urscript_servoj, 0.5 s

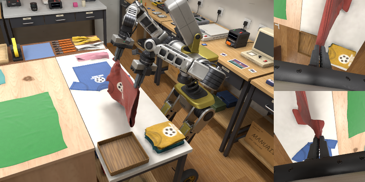R joints 140 23 -111 90 -62 83 151, 461 -83 1162, 32 0 -95, 95 -1 32, 5. L joints 127 39 -97 99 -74 92 -31, 457 152 1135, 30 -1 -95, -95 1 -30, 4. Torso joints 368. Base. Camera 905 961 1767, -39 -71 -58, -89 45 5
servoj([2.4385, 0.4093, -1.9314, 1.5774, -1.0741, 1.4573, 2.6284]) # right
rq_move(244) # right
servoj([2.2225, 0.6739, -1.7015, 1.7282, -1.2867, 1.6085, -0.5405]) # left
rq_move(245) # left
set_torso([0.368])
set_base([0.000, 0.000, 0.0000])

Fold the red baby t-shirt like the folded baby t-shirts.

servoj([2.6188, 0.4085, -1.8298, 1.5421, -0.9858, 1.6145, 2.6479]) # right
rq_move(241) # right
servoj([2.3972, 0.6945, -1.6307, 1.7577, -1.1778, 1.7290, -0.5004]) # left
rq_move(240) # left
set_base([0.000, 0.000, -0.0004])
